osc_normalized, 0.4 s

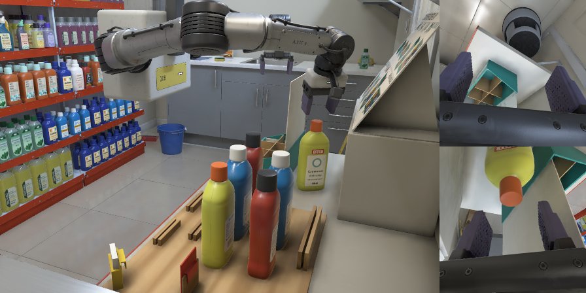R 596 -119 238, -15 25 -96, -84 -54 -1, 60. L 370 320 268, 0 0 -100, 91 42 0, 94. Camera 716 -1134 461, -35 88 -32, 93 37 2

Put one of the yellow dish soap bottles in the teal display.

[0.005, 0.000, -0.232, -0.015, 0.009, 0.003, -0.28, 0.000, 0.000, 0.000, 0.000, 0.000, 0.000, -1.00]
